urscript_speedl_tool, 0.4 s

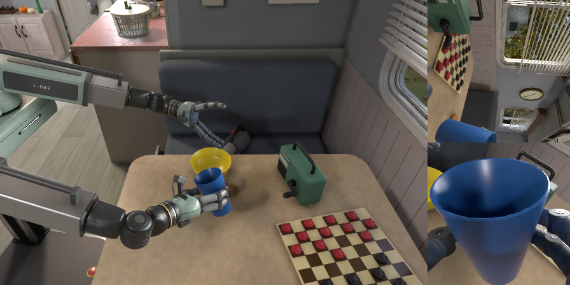R -4 599 530, 66 30 69, 74 -38 -55, 59, tips 0 -42 145, 12 35 147, -12 34 146. L 14 538 750, 87 7 -49, 6 -100 -3, 126, tips 0 75 145, 12 -74 147, -12 -74 147. Camera 760, -1 63 78, 100 1 0

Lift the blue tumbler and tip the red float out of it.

speedl(in_tool([0.084, 0.014, 0.190, -0.15, 0.06, -0.65]), a=5) # right
rq_move(165) # right
set_thumb([0.000, 0.000, 0.000]) # right
set_index([0.000, 0.000, 0.000]) # right
set_middle([0.000, 0.000, 0.000]) # right
speedl(in_tool([0.000, 0.000, 0.002, 0.00, 0.00, 0.00]), a=5) # left
rq_move(0) # left
set_thumb([0.000, 0.000, 0.000]) # left
set_index([0.000, 0.000, 0.000]) # left
set_middle([0.000, 0.000, 0.000]) # left
